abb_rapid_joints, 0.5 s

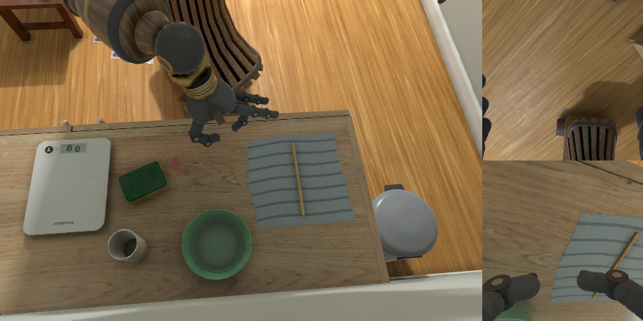R joints 4 48 94 52 -78 -64, 538 -492 98, 32 8 -94, 37 91 21, 29, tips 0 -27 128, 23 103 129, 0 19 131, -23 103 129. L joints 48 0 52 0 -100 90, 699 236 113, 0 0 -100, 0 -100 0, 126, tips 0 76 145, 23 -74 147, 0 -74 147, -23 -74 147. Torso joints 821. Camera 752 -717 713, -23 30 -93, 76 65 2
T_ROB_R: MoveAbsJ [4.5,48.2,93.6,52.4,-77.6,-63.5], vmax, fine, tool0;
T_ROB_R: g_MoveTo 28.8;
T_ROB_R: Set_thumb [0.0,-27.4,128.4];
T_ROB_R: Set_index [23.0,102.8,129.0];
T_ROB_R: Set_middle [0.0,19.1,130.5];
T_ROB_R: Set_ring [-23.0,102.8,129.0];
T_ROB_L: MoveAbsJ [47.9,0.0,52.4,-0.1,-100.3,90.0], vmax, fine, tool0;
T_ROB_L: g_MoveTo 126.1;
T_ROB_L: Set_thumb [0.0,75.8,144.9];
T_ROB_L: Set_index [23.0,-74.1,146.5];
T_ROB_L: Set_middle [0.0,-74.1,146.5];
T_ROB_L: Set_ring [-23.0,-74.1,146.5];
Set_torso [820.7];

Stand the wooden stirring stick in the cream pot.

T_ROB_R: MoveAbsJ [19.6,32.4,83.5,33.6,-87.0,-58.4], vmax, fine, tool0;
T_ROB_R: g_MoveTo 13.6;
T_ROB_R: Set_thumb [0.0,-17.7,126.5];
T_ROB_R: Set_index [23.0,99.9,131.8];
T_ROB_R: Set_middle [0.0,9.6,126.1];
T_ROB_R: Set_ring [-23.0,99.9,131.8];
